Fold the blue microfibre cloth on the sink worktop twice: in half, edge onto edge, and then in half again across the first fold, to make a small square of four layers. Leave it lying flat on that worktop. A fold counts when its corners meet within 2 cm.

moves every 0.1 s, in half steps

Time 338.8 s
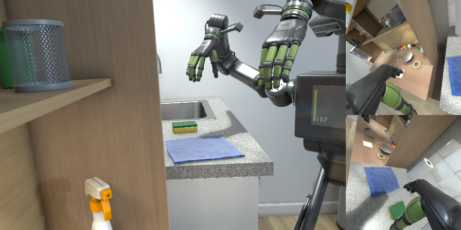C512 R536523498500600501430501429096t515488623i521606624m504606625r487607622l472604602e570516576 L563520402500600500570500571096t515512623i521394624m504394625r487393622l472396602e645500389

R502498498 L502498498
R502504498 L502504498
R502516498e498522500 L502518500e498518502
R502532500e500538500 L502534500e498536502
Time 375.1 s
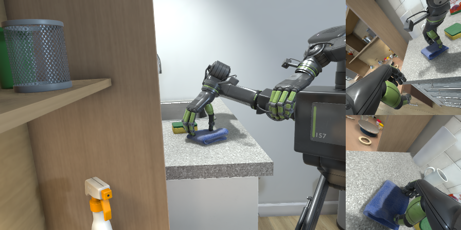C512 R527569478504600502411505455060t515509624i521584625m504584625r488585622l472587609e550540561 L586553451484598492588517544034t515478624i521428625m504429625r488428621l472426610e659496401

hold
R502498498
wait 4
R502498500
hold
hold
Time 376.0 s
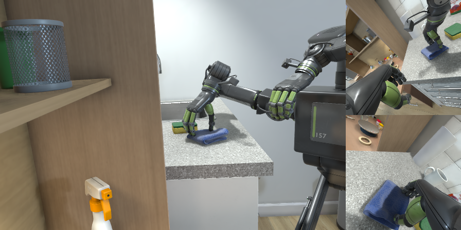C512 R527569478504600502411505455060t515509624i521584625m504584625r488585622l472587609e551541562 L586553451484598492588517544034t515478624i521428625m504429625r488428621l472426610e659496401

hold
Rm499501500
hold
R500496498
R502486498
R504472502500498502500
R505456509498498504500m501500500
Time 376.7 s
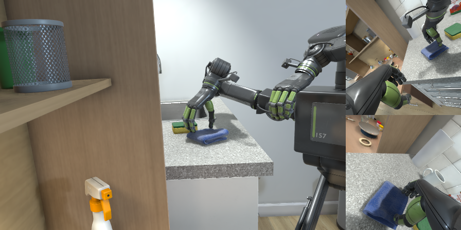C512 R527565478503600502411504454060t515509624i521584625m503585625r488585622l472587609e551540562 L586553451485598492588517544034t515478624i521428625m504429625r488428621l472426610e659496401

R508442517498498504500
R513430531498498504500
R520426548500498504500
R526432565500498504500
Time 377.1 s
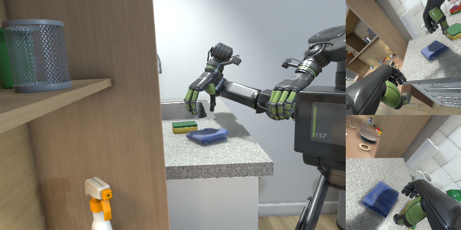C512 R531550487500600500412500453060t515509624i521584625m504585625r488585622l472587609e553539564 L586553451484598492588517544034t515478624i521428625m504429625r488428621l472426610e659496401

R529440575498496504500
R526454569
R521468554500498502500
R516480538
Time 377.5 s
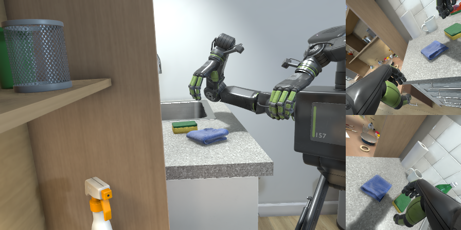C512 R535541500498600498413497451060t515509624i521584625m504585625r488585622l472587609e554546568 L587553451484598492588517544034t515478624i521428625m504429625r488428621l472426610e659496401

R510488523500498502500
R505494509
R502498500
hold
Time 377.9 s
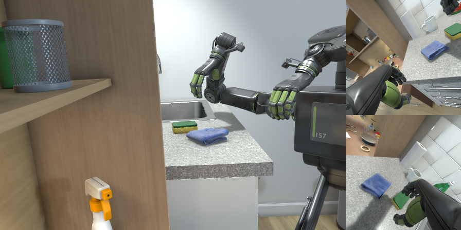C512 R537540504497600498413496450060t515509624i521584625m504585625r488585622l472587609e554548568 L587553451484598492588517544034t515478624i521428625m504429625r488428621l472426610e659496401

hold
hold
R500498498
hold
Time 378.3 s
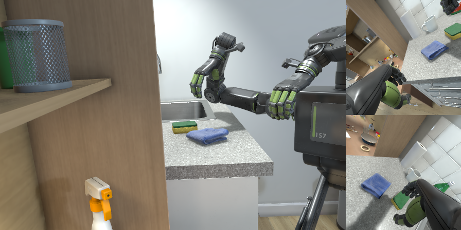C512 R537540504497600498413496450060t515509624i521584625m504585625r488585622l472587609e554548568 L587553451484598492588517544034t515478624i521428625m504429625r488428621l472426610e659496401

hold
hold
hold
hold
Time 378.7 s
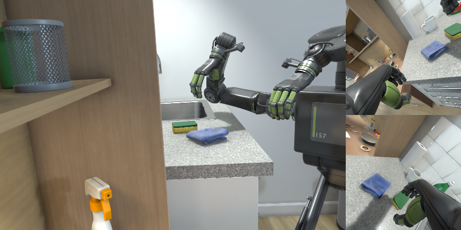C512 R537540504497600498413496450060t515509624i521584625m504585625r488585622l472587609e554548568 L587553451484598492588517544034t515478624i521428625m504429625r488428621l472426610e659496401

done
